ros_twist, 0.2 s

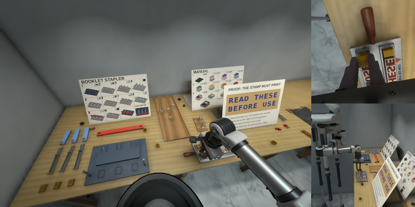R 497 -214 857, -1 0 -100, 97 26 -1, 19. Base. Camera 252 7 1420, 72 6 -69, 8 -100 0

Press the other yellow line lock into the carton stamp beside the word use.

twist: {linear: {x: -0.001, y: 0.001, z: -0.056}, angular: {x: -0.04, y: -0.04, z: 0.00}}
gripper: {position: 0.000}
cmd_vel: {linear: {x: 0.000, y: 0.000}, angular: {z: 0.00}}
